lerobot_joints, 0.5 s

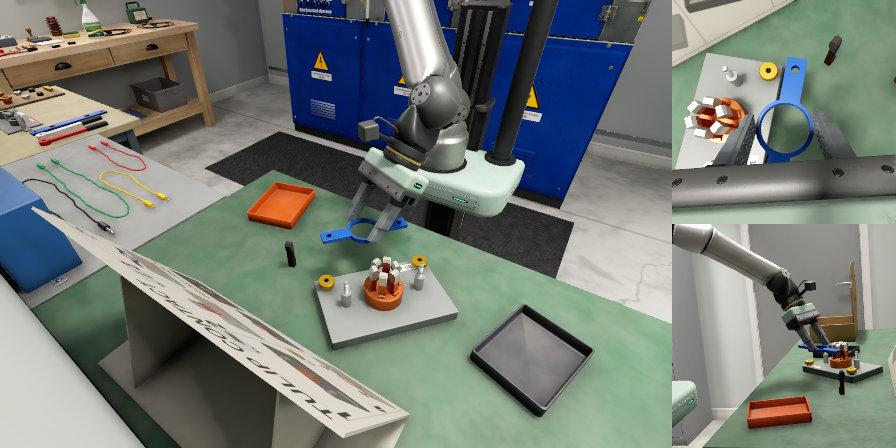R joints 34 29 64 112 -71 52 -89, 584 79 108, 50 -22 -84, -40 -92 0, 59. Torso joints 441. Camera 993 332 486, -63 -48 -62, -59 80 -2
{"j1.pos": 33.8, "j2.pos": 29.2, "j3.pos": 63.6, "j4.pos": 111.6, "j5.pos": -70.9, "j6.pos": 51.9, "j7.pos": -89.1, "grip.pos": 53, "t1.pos": 441.4}

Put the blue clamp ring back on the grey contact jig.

{"j1.pos": 19.8, "j2.pos": 37.2, "j3.pos": 60.1, "j4.pos": 97.1, "j5.pos": -71.9, "j6.pos": 61.4, "j7.pos": -90.0, "grip.pos": 44, "t1.pos": 441.2}
